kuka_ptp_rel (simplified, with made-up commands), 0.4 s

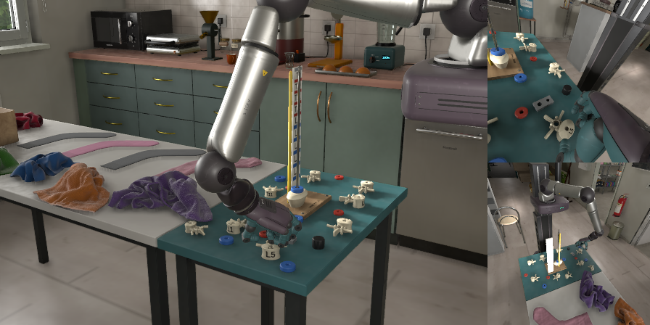R joints -26 86 19 73 144 -69 36, 388 180 35, 19 -28 -94, -84 -54 0, 30, tips 16 16 107, 16 78 108, 6 44 74, -10 40 66, -21 39 60. Torso joints 792. Base. Camera -64 1127 561, 45 -83 -32, -88 -47 -1

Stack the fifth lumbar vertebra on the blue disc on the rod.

PTP_REL {A1 -0.23, A2 1.22, A3 -0.28, A4 -0.74, A5 -0.12, A6 0.57, A7 0.04}
GRIP(29.8)
